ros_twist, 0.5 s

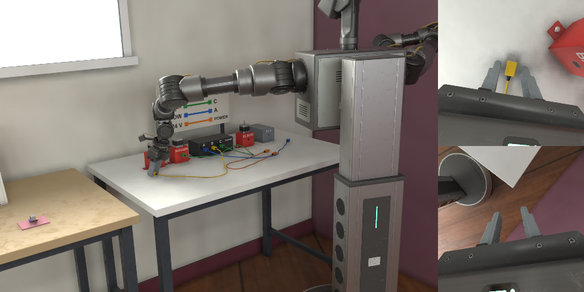R 401 -308 211, 5 13 -99, 94 -35 0, 36. L 403 706 16, 21 27 -94, 79 -62 0, 37. Base. Camera -1508 854 636, 94 -22 -26, -24 -97 -4

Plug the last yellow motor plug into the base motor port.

right_twist: {linear: {x: 0.000, y: 0.000, z: 0.000}, angular: {x: 0.00, y: 0.00, z: 0.00}}
right_gripper: {position: 0.036}
left_twist: {linear: {x: -0.001, y: -0.001, z: 0.000}, angular: {x: 0.01, y: -0.01, z: 0.00}}
left_gripper: {position: 0.000}
cmd_vel: {linear: {x: 0.000, y: 0.000}, angular: {z: 0.000}}
